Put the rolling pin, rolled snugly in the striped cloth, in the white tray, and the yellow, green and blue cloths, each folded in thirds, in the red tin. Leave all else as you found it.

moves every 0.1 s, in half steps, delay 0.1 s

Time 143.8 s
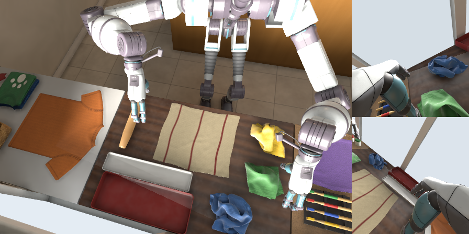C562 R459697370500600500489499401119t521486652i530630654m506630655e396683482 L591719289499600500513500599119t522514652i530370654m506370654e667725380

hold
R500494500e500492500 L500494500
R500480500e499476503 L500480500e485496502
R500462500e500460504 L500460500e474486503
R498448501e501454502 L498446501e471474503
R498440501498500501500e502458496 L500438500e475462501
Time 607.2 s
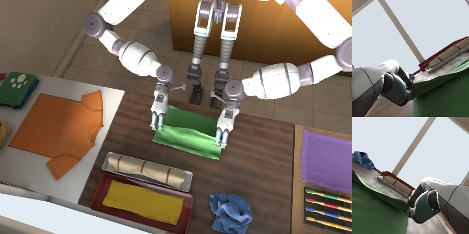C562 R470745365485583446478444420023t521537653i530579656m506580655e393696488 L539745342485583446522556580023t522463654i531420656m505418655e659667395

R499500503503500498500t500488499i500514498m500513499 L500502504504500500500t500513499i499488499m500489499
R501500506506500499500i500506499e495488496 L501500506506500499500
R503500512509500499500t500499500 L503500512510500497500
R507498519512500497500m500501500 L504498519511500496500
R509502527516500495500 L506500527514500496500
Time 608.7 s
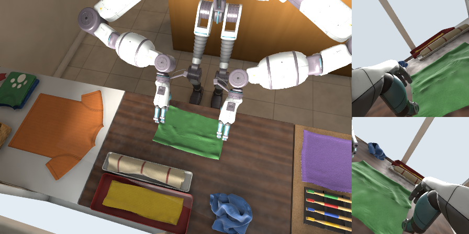C562 R476744384494597478474477406060t521518653i529598654m506598654e390688487 L544745360494597478526523594061t522483653i530401655m506402654e664657397

R522502545519500496500 L514502540519500496500
R523502547516500495500e498494497 L513504543516500495500
R520502546516500495500 L514504540514500496500
R516502539514500496500 L511504535512500497500
R514502529510500497500 L508504526510500497500
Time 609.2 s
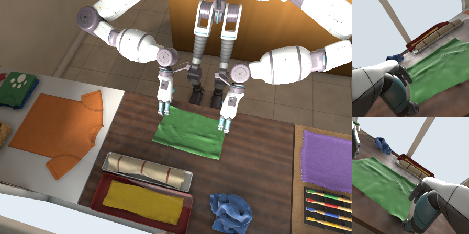C562 R481745394498599490474490404060t521518653i529598654m506598654e389687487 L547745370497600490527510596061t522483653i530401655m506402654e666655398

R509502516506500499500 L504502514506500499500
hold
hold
L500500500
hold
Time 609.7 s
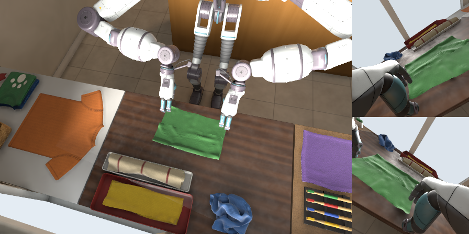C562 R483745399499600495474495404060t521518653i529598654m506598654e390688486 L549746374498600495527505596061t522483653i530401655m506402654e668655399

hold
R501506502503500498500 L498506501505500497500e493490492
R502512503508500498500 L498512504510500497500
R500516504510500497500 L496518505510500497500
R500518504508500498500 L499520505508500498500
R502516503 L500518504
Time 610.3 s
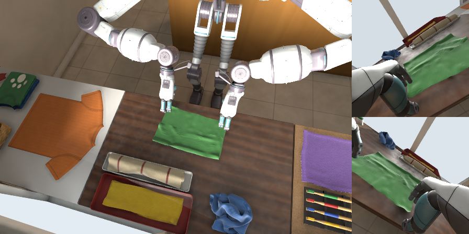C562 R483747399500600500474500404060t521518653i529598654m506598654e390688486 L548748375500600500527500596061t522483653i530401655m506402654e666654398

R502516503502500499500 L502516503
R501516502 L502518503502500499500
R499516503 L501516502
R500512504 L500510504
R501508506 L501506506
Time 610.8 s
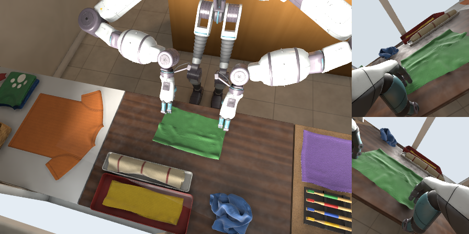C562 R483751400501600502474502404060t521518653i529598654m506598654e390690486 L548752375501600502527498596061t522483653i530402655m506402654e665656397

R503510512497500502500 L503506512500500500500
R505510516495500503500e500504507 L506506518i500501500e503502501
R505512520493500504500i501498501e497506511 L507506524500500500500i500502500e504502502
R506512522490500503500m500500501e499508514 L508506526e505504504
R504512523489500504500i501496500 L507506528500500500500i499503500e506508506
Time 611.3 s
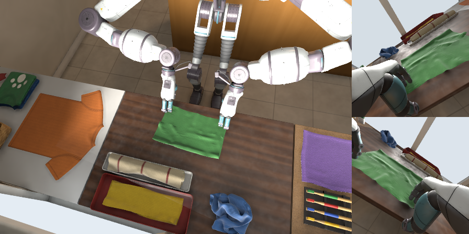C562 R484752403499600495473495404062t521518653i530601655m506599654e390691489 L549752379500600501527499596062t522483653i530400655m505401654e666657398

R507514524487500505500 L507506528498500501500m501501501e506508506
R506514522484500505500i500496499 L508508526497500502500
R507516519481500504500m500498500 L507510524492500502500
R504518519480500505500 L507514524486500504500i501500500
R507518519476500507500i500501500m500496500 L506516527480500505500i501499500
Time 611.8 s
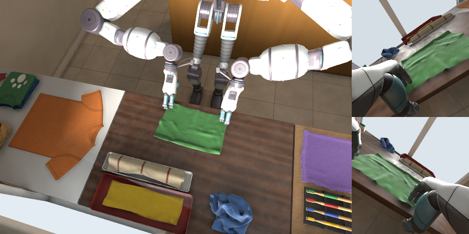C562 R485754407495598480474479406060t521518653i530596654m506601655e391696495 L551753385499600495527506596061t522483653i529403655m506401655e668661400

R505520520474500508500i500502500 L508518526476500507500
R506520518474500508500 L507518524474500508500i500499500m499503500e502540511
R505518516476500507500m500494500 L507520524474500508500e499540510
R505518516478500506500 L506520522473500509500e494544510
R504516514480498505500 L506520522473500509500m500504500
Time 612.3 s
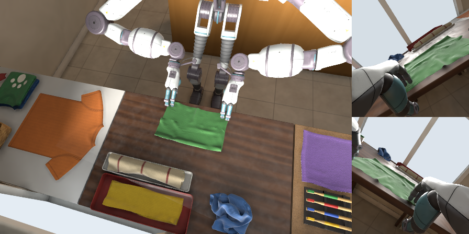C562 R486756410488590458476457413061t521518653i530598654m506601655e393702502 L552755389493596472526529592062t522483653i530402655m506400655e668671403

R504516514480498505500m500493499 L505520520471500510500m500505500
R504516514480500505500e508518514 L505520520470500508500
R505516513480500505500 L504520519470500508500m500506499e495560519
R504516511480500505500m500493499 L506520518471500510500e504564530
R504516511480500505500 L506518518473500509500m501506499e508568542
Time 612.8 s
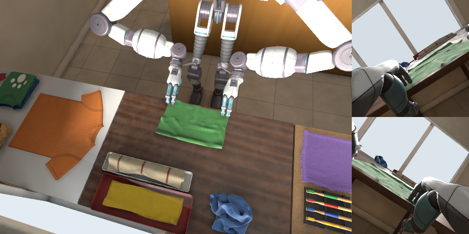C562 R487758413484580442479440423061t521518653i530598654m506599655e395707506 L553758393486584448523554581062t522483653i530402655m505400655e668684407

R504514511480500505500 L506518518473500509500e508564542
R504514511482500506500i499500501 L505518516473500509500m501506499e500554532
R503514510484500505500m500493499 L504516514476500507500m500506499e497544523
R500512507488500503500 L502512511482500506500e498534520
Ri500498500 L501510506i500501500
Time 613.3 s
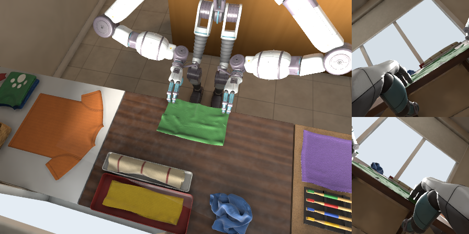C562 R487760415481569430482428433061t521518653i530599655m506598655e397711507 L554761396481570432519571568061t522483653i530401655m506401654e668695414

L501506502
R500506500m500494498 L502504499500500500500
Ri500498499 Li500502500
hold
Ri500497499 L500504500
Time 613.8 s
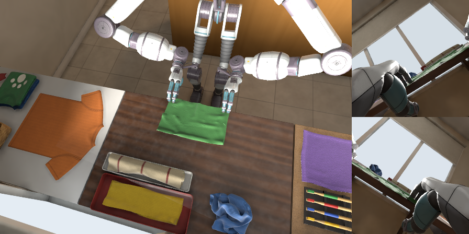C562 R487760415481567428482425436061t521518653i530599654m506598654e397711508 L554761396480567428518575564061t522483653i530401655m506402654e668697415

R500506500500500500500t500503500i500496500m500499500 L500504500500500500500t500496500i500504500m500502500
R499504498497500502500t500507500i500493501m500500501 L501504497498500501500t500493500i500507500m500501500
R501502497494500501500t500510500i500490501 L501502497494500501500t500490500i500510500m500501500
R500500496492500502500t500511500i501500500 L500500496490500503500t500489500i499500500m499500500e502514511
R500500496492500502500t500511500i500502499 L498500497490500503500t500490500i500499500m500499500
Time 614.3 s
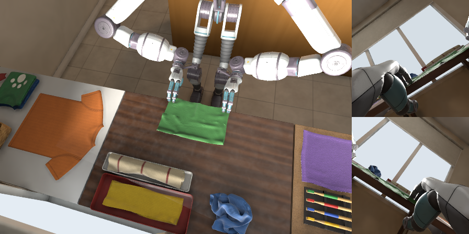C562 R487760415480564426483423439052t521525654i530596656m505598655e398712508 L554761396479564426517577562051t522475653i530404655m506402655e668698415

R500500496490500503500t500510500 L498500497492500502500t500491500e506518518
R500498496490500503500t500500499i500493499m500497499 L498496497490500503500t500502500i500504500m500501500e505514516
R499498498492500502500t501507498i500485499m500493499 L502498499492500502500t500494498i500511499m500506499
R499496498492500502500t500501500i500498500m500497500 L502496499492500502500t499500500i500503500m500503500
R499498498494500501500t500501500i500501500m500496500 L499498498492500502500i500503500m500505500
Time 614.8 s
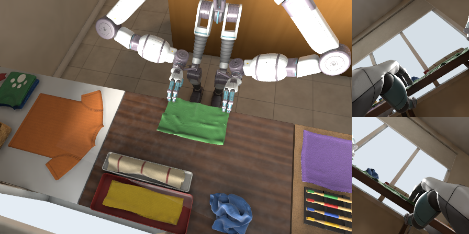C562 R487759414478557421485418445035t522536652i530589654m506594654e399713508 L554760395478558422515582556038t522466652i530410655m506405654e669702419

R499498498494500501500t499499501i500500501m500494501 L499498498494500501500t500501501i500503500m500506500
Rt499501500i500493500m500491500 L499498498496500500500t500499500i500508500m500509500
R500496500i500490500m500489500 L500496500t500497500i500510500m500511500
R500496500498500501500i500493500m500494500 L500496500498500501500i500505500m500510500
R500496500t500501500i500496500m500494500 L500496500498500501500i500506499m500505500
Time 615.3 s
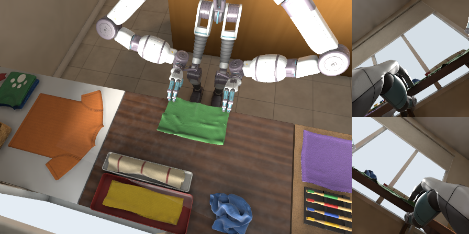C562 R487758413478554419486416447027t521536653i530584654m505584655e399714508 L554759394477554419515584552028t521465653i530416655m506416654e668702419

R500498500497500499500t500499500m500499499 L500498500m500501500
Rt501510497i500493498m500495498 Lt501488497i500510498m500504499
Rt500499500i500499500m500497499 Lt500501500i500501500m500502500
Rt501500500i500499500m501500500 Lt500498500i500502500m500502500
Rt501507498i500494498m500497499 Lt501492498i500508498m500504499
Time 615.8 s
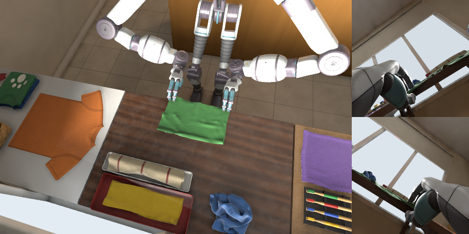C562 R487757413478553418485415449021t521539652i530580654m506580654e399714508 L554758395477554419514584552020t521461652i530421654m506420655e668702419

Rt502519494i500487496m500494498 Lt502483495i500512496m500507497
Rt502520494i500486496m500493498 Lt500504501i499500500m500501500
Rt501511496 Li500497501
Rt500501501i499494499 Lm500497502
R499506498t499494503i499498500m500499500 Lt499505501i500498501
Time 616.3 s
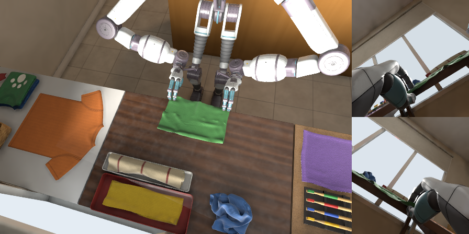C562 R487757414478553418485415449000t523555648i530574653m506576653e399714508 L554758395477553419514585551018t522460653i530421654m506422654e668702419

Rt499491504i500501501m500500501 Lm500499500
Ri500500501m500499501
Rt499494502i500500501 Lm500501499
hold
Li500501499
Rt500498500 Li500502499m501502500
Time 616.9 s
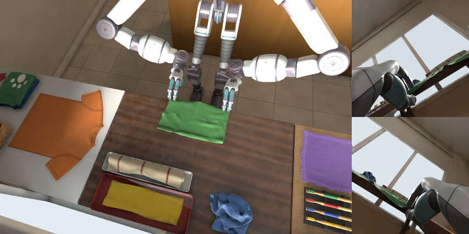C562 R487757414478553418486415449011t522544652i530575654m506576654e399714508 L554758395477554419514584552022t521462653i530420655m506420655e668702419

Rt500501500i500499500m500498500 Lt500499500i500504499m500502500
R498504497t500503499i500498499m500497499 L500498500t500496500i500505500m500505500
R498500497503500501500t500504499i500497499 L500496500m500506500
R498498497t500504499 L499496498502500499500t500496500i500506500m500506499
R499496498504500500500t500504499i500497499 L499494498t500496500i500506500m500507499
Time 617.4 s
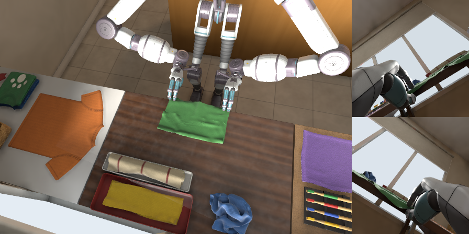C562 R487756414478553418486415449007t522546652i530573653m506575654e399714508 L554758395477554419514584552015t521459653i530424655m506424655e669702419

R499496498i500497499m500498499 L500494500502500499500t500496500i500506499m500507499
R500494500t501503499i500497499m500498500 L500494500t500496500i500507499
R500494500t501503499i500497500 L500494500t500496500i500506500m500506500
R500494500t501504499i500497500m500498500 L500494500t500496500i500504500m500506499
R500494500t500505498i500497499 Lt500496500i500505500m500506500
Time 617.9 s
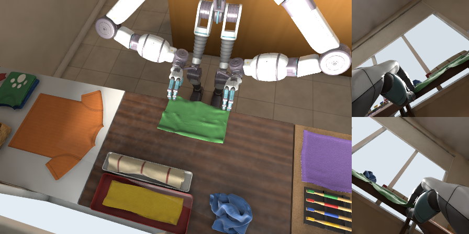C562 R487755414478555419486416447000t522550651i530570653m506572653e398713508 L553756395478554419515584552002t522454653i530432655m506431655e669701419

R500496500t500506498i500496498m500497499 L502498499t500495500i500506500m500506500
R500498500t501507498i500495498 L502498499t500495500i500506499m500506500
Rt501507498 Li500506499m500501499
Rt501508498i500494499m500499500 Lt500490497i500508497m500505497
Rt501509497i500492498m500498500
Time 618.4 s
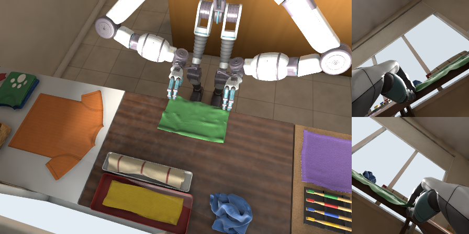C562 R487754414478555419486416447000t522552650i530570653m506569653e398713508 L554755395477554419515584552000t521453655i530435656m505436655e670701419

Rt501510496i500491497m500498499 Lt501489496i499509497
Rt501511496i499490497m500497499 Lt501488496i499509497m501504498
Rt501512495i499490496 Li499510497
Rt501513495i499489496m501497499 Lt502486496m501504499
Rt502515495i500488496 Lt502485495i499510496m500505498
Rt502515494 Lt503484495i499510496
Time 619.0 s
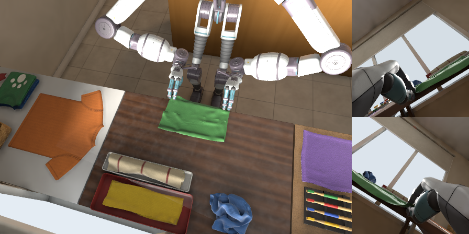C562 R487754414478555419486416447000t522553651i530569654m506567652e398713508 L554755395478554419515584552000t520453654i530436655m506438655e670701419

Rt502516493i499487495m500497499 Lt503483495i499511496
Rt502518493i499486494m500496499 Lt503483495m501505498
Rt502518492i499485494 Lt503482494i499513495
Rt502519492 Lt503480493i499513495
Rt502520491i499484493m500496498 Lt503479493i499514495m501506497
R502500503t502521491i499483493m500495498 L500500504t503478492i499515494
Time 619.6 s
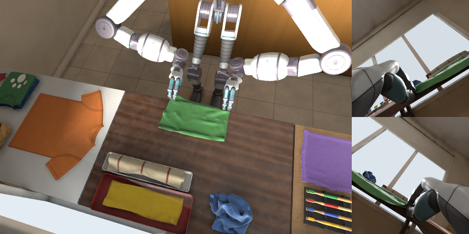C562 R487754414478555419486416447000t522553651i530569654m506566652e398713508 L554755395478554419515584552000t520452654i530436655m506439655e670701419

R504496511497500499500i500483493e502502499 L503496512498500501500
R506494522494500501500e501504502 L505494520497500502500t503476491i499515494m500507496e511516524
R507492528492500502500t503522491 L509492527494500501500t504475491e515518530
R508492530492500502500i499482493 L509490532492500502500i498514494
R510490529492500502500 L508488530490500503500t505474490m501507496
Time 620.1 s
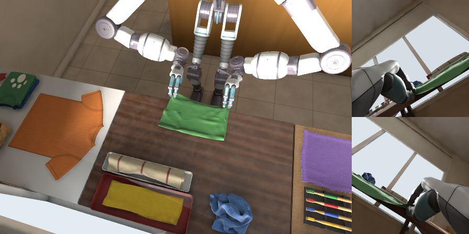C562 R488753417478552418486415450000t523554651i530569654m506564652e398713509 L555754398477553418514585551000t519452654i531440654m505440654e672703423

R507494524494500501500t502522490m500496498 L506494527492500502500t505473490i498514494
R505494520494500501500 L505494520494500501500t506472489m502508496e505512516
R504496514i499481492 L503496512t506472489i499516493e506508515
L501498506t506471488i498516492
Lt506470488i498517492m500509495
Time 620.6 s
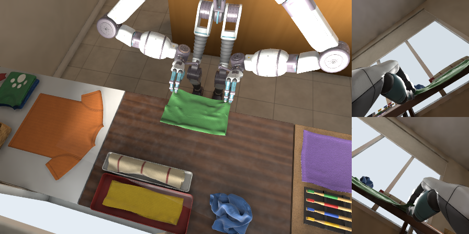C562 R489751423477547415487412455000t522554651i529569654m506563652e399715512 L556752404477548415513588546000t519451654i530440654m507439655e673706427

Lt506470488m500510495
Lt506472488
Lt506472488
Li495515493m501511494
hold
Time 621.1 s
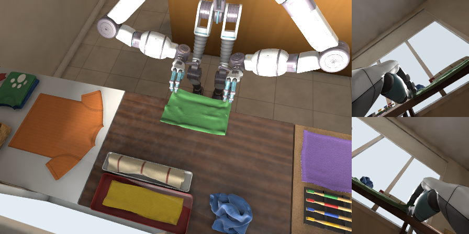C562 R489751423477547415487412455000t522554651i529570654m506563652e399715512 L556752404476548415513588546000t519447653i533442653m505438655e673706427

Lm502511494
Li498518491
hold
Lm502514493
hold
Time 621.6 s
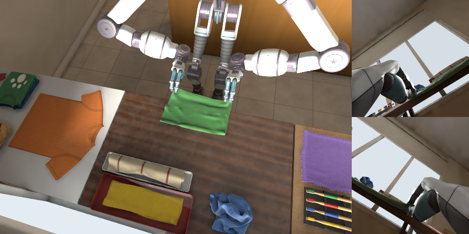C562 R489751423477547415487412455000t522554651i529570654m506563652e399715512 L556752404476548415513588546000t517446652i531441654m506435656e673706427

Lt508473488i497517492
hold
R499500503 L502500503
R503498512498500501500 L504498511498500501500e507506512
R507496524497500502500 L506496522497500502500e512512525
R510494533494500501500 L507494533494500501500e515518533
R510492538494502501500 L510492538494500501500
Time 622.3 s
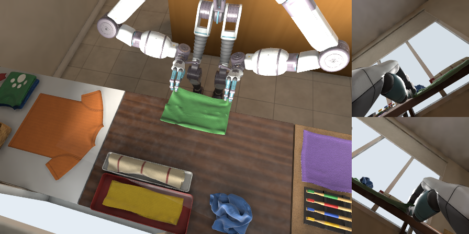C562 R490750426477546414488411456000t522554651i529569654m506563652e399715513 L557751407476546415512589545000t517446652i531442654m507435656e675708431

R510492538494500501500 L510492538494500501500
R510490533494500501500 L510490533494500501500e512510528
R508490526495500503500 L509490527494500501500e514510531
R506488518 L506486518e514506524
R501482506 L501482506
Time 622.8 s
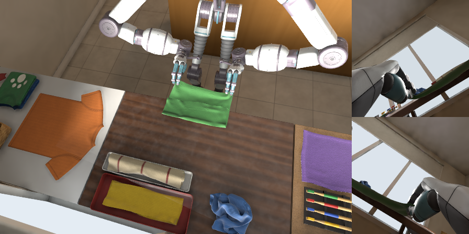C562 R492748434476542412489409460000t522554651i529569654m506563652e400717516 L559749415476542413511591541000t517446652i531442654m507435656e677710436

R497478495e493492492 L499478494
R495472484e493488488 L495472484
R495470480502500499500e491486489 L495468480
R494468478e491486492 L494468478502500499500
R493468476502500499500e491486489 L493470476
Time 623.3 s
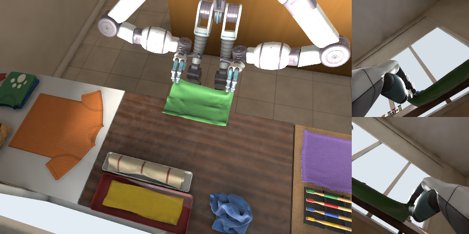C562 R492741432476542412489409460000t522554651i529569654m506563652e398714515 L559742413476542412511591540000t517446652i531442654m507435656e679707436

R491474473502500499500 L493474472503500501500
R491476468503500498500 L492476470504500500500
R492478466505500497500 L490478467506500499500
R491480464506500499500 L490478462506500499500
R490482462508500498500 L490482462508500498500
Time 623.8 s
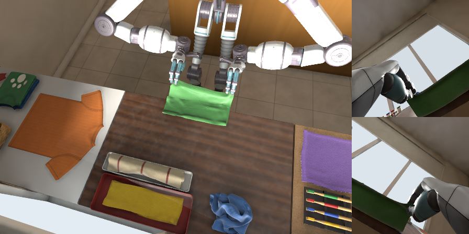C562 R490736425476544414488410457000t522554651i529569654m506563652e396711513 L557736406476545414512589543000t517446652i531442654m507435656e680704434

R489484460510500497500e490480478 L490486459508500498500e501478481
R489488460510500497500 L490490462510500497500e500478479
R490494462512500497500 L490494462511500496500e501480481
R489498465516500495500 L491498464516500495500e501482486
R490500467518500494500 L492500466519500496500e501480486
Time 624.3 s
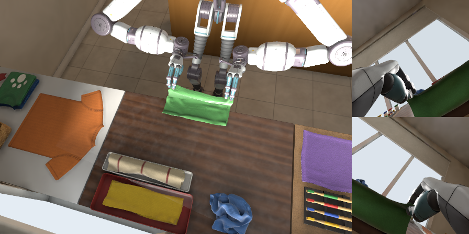C562 R487733415477553419486415449000t522554651i529570654m506563652e394706507 L554734396478553418514585551000t517446652i531442654m507435657e680699429

R490502467519500493500 L492502466520500495500e500478484
R490506467524500493500 L490506467524500493500e499478482
R490506467527500494500 L490508467526500492500e500478479
R490506471527500494500 L492506470527500494500
R492508474527500491500 L494508473528500493500
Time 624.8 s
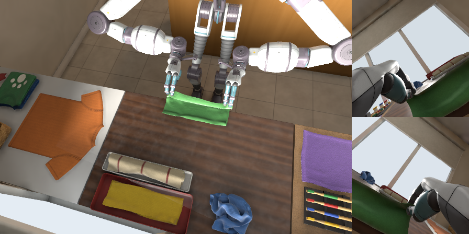C562 R485735407480567429482426435000t522554651i529570654m506563652e392702504 L552735388480567429518574565000t517446652i531442654m507435657e680695425

R493506476527500491500 L495506475528500493500
R494510478530500492500 L496510477530500492500
R494510478532500491500e493474472 L494512478532500491500
R494510478533500490500e494470469 L494512478533500490500
R493510481536500491500e494470469 L495512480536500491500
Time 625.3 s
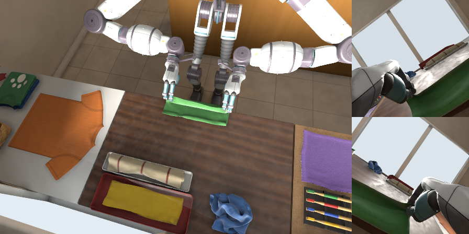C562 R484738402486584448478446419000t522554651i529570654m506564652e391697498 L550739383486584448522554581000t517445652i532442654m507435657e679689421

R494510482536500491500e496474470 L496510481534500492500
R495512484535500489500e497476471 L497512483534500492500
R495510484533500490500e497476471 L496512486536500491500
R495510487536500491500e499476470 L496512486538500490500
R495512487538500490500e503478468 L496512486538500490500
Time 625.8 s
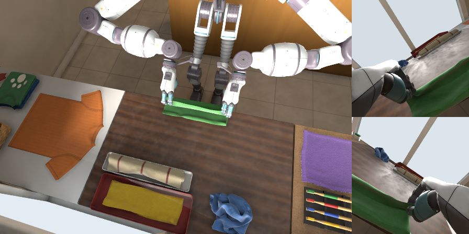C562 R483742399493597475474474407000t522555651i529570654m506564652e389691491 L550743380493597476526525593000t517445652i532441654m507435657e677683415

R495514487540502489500e503480466 L496514486538500490500
R497512488538502490500e505482465 L497514488538500490500
R498510489535500489500 L498512489536500491500
R498508492529500490500 L497508490530500492500
R499506494521500492500 L497506495522500494500
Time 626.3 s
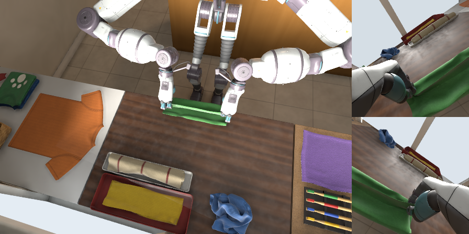C562 R482745397502600507473507404000t522555651i529570654m506564652e390686483 L549746378502600507527492596000t517445652i532441654m507434657e672678408

hold
hold
hold
hold
R498502501
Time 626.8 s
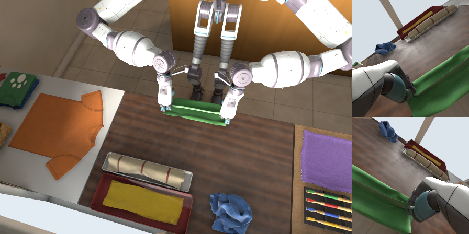C562 R482746397505599516474517405000t522555651i529570654m506564652e391686481 L549746378504598517526482595000t517444652i532441654m507434657e670678406

hold
hold
R500500500501500502500
R500500500504500500500 L501502497503500498500e496492493
R500502496511500498500 L500504496510500497500
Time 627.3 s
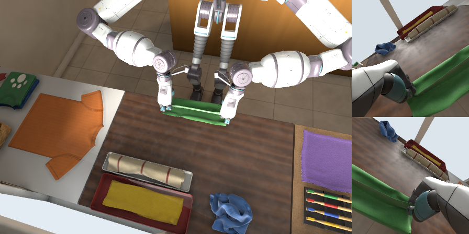C562 R482746397505598517474518405000t522555651i529570654m506564652e391686480 L549747378505598518526482595000t517444652i532441654m507434657e669677406

R497502490518500494500 L498504492518500494500
R496504489524500493500 L497504488524500493500
R496504489526500492500 L497504488528500493500
R498504489524500493500 L498504489524500493500
R498502492518500494500 L498502492518500494500
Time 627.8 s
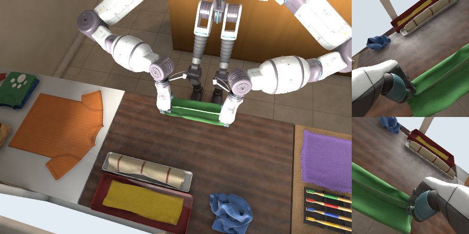C562 R482747395510594533475535410000t522555651i529570654m506564652e393685476 L549748377509593534525465590000t517444651i532441654m507434657e666676403

R500500496510500497500 L500500496510500497500
hold
hold
hold
hold
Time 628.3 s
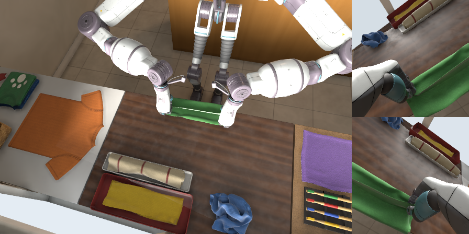C562 R482747395511591539476541412000t522555651i529570654m506564652e394685474 L548747376511591540525459588000t517444651i532441654m507434657e663676401

hold
R498500501
R498500501
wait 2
Rt503519492i500482493m501497499 Lt507477490i497516492m500514492
R499500498498500501500t501504497i500494497m500507501 L499500498498500501500t506493497i498503498m499502496
Rt500481502i501512500m500516502e497492499 L499500498497500502500t505518502i500481502m499486498
R499500498497500502500t499468503i500519500m500521502 L501498497t505530502i500468501m500479499
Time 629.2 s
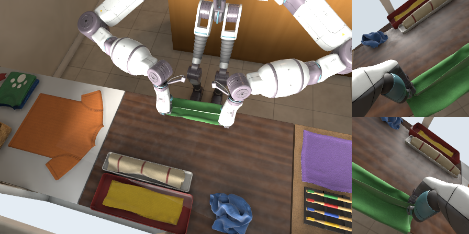C562 R482747395511592538476540412000t522555650i530571654m506567652e394685474 L548747376511592539525460588000t516444651i530439654m506432657e664676401

R498498497497500502500t500468503i500523501m500523502 L501498497496500500500t505534502i499468500m500477498
R500498496494500501500t500482501i500514500 L498498497496500500500t501521500i499481499
R499498494494500501500t500494500 L498500497494500501500t500508500m500492499
R499500494492500502500i500501500m500502500 L497500495492500502500
R497502490489500504500 L498500489489500504500
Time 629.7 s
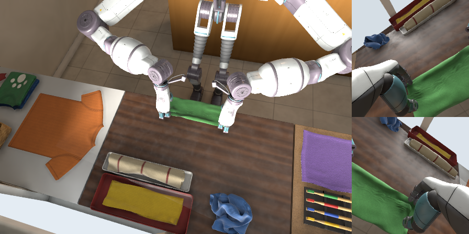C562 R481747394510593535475536410050t521523653i530593654m506593655e393684474 L548747375510593536525463590050t522478653i530407654m506407654e664676401

R495502484484500505500 L494500482484500505500
R494500478480500505500 L494500478480500505500
R492500474478498506500 L492502474478500506500e505500504
R492502474480500505500 L494502473478500506500i500501500
R492502474482500506500 L492500474481500507500
